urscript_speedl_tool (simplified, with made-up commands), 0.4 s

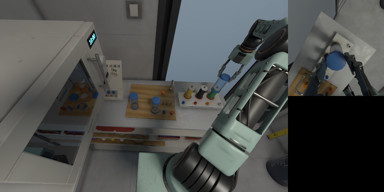R 514 513 549, -1 100 0, 72 0 -70, 56. Base. Camera 760, 0 79 61, 100 0 0

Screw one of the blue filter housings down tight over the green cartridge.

speedl(in_tool([0.000, 0.001, 0.134, 0.00, -0.01, -0.11]), a=5)
rq_move(161)
set_base([0.000, 0.000, 0.000])
